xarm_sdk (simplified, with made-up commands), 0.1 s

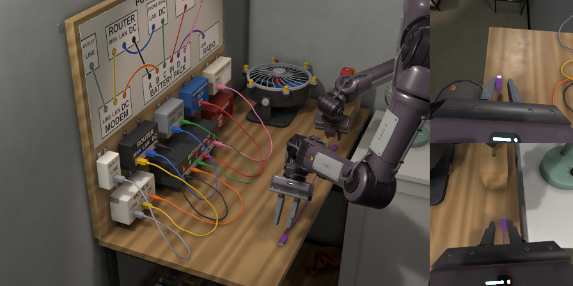R 293 -388 59, -5 -57 -82, -100 8 0, 27. L 369 128 60, 10 56 -82, 98 -18 0, 27. Base. Camera 165 1448 1085, 25 -83 -50, -96 -28 -1
right.set_servo_cartesian([293.4, -387.7, 59.3, -180.0, -34.7, -94.6])
right.set_gripper_position(207)
left.set_servo_cartesian([368.6, 127.6, 59.6, -179.9, -35.0, 79.8])
left.set_gripper_position(207)
base.move(0.0, 0.0, 0.0)

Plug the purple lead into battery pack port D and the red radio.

right.set_servo_cartesian([285.4, -394.6, 55.4, -180.0, -34.7, -96.1])
left.set_servo_cartesian([362.6, 127.7, 56.2, -179.9, -35.0, 81.5])
